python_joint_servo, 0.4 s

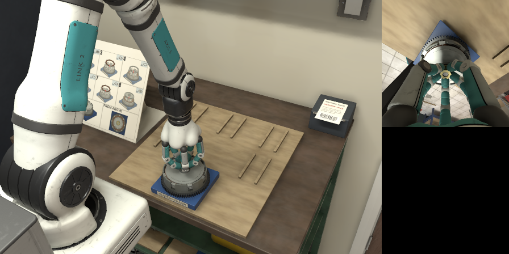R joints 0 25 132 -1 24 106, 441 1 102, 0 -1 -100, -27 -96 1, 17, tips 0 -17 147, 17 -6 146, 10 14 146, -10 13 146, -15 -5 146. Torso joints 786. Base. Camera -191 -444 845, 65 43 -63, 51 -86 -5
arm.servo_j([-0.002, 0.429, 2.296, -0.010, 0.420, 1.851])
arm.gripper.move(0.017)
arm.move_thumb(0.000, -0.017, 0.147)
arm.move_index(0.017, -0.006, 0.146)
arm.move_middle(0.010, 0.014, 0.146)
arm.move_ring(-0.010, 0.013, 0.146)
arm.move_little(-0.015, -0.005, 0.146)
torso.move(0.786)
base.move(0.000, 0.000, 0.000)

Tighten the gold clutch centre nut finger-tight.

arm.servo_j([0.002, 0.431, 2.301, 0.011, 0.406, 2.670])
arm.gripper.move(0.003)
arm.move_thumb(0.000, 0.000, 0.137)
arm.move_index(-0.002, 0.000, 0.133)
arm.move_middle(0.000, -0.002, 0.136)
arm.move_ring(0.001, -0.001, 0.136)
arm.move_little(0.001, 0.000, 0.136)
